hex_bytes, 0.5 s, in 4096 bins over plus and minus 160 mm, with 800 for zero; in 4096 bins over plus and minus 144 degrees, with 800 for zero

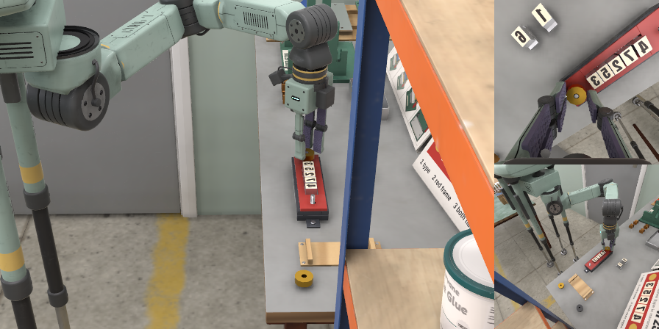R 110 762 1246, 0 100 0, -62 0 -78, 31. Camera 1601, 0 54 84, 100 1 0

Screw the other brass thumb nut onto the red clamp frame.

7FA7FC7BA8007FD7FDB53
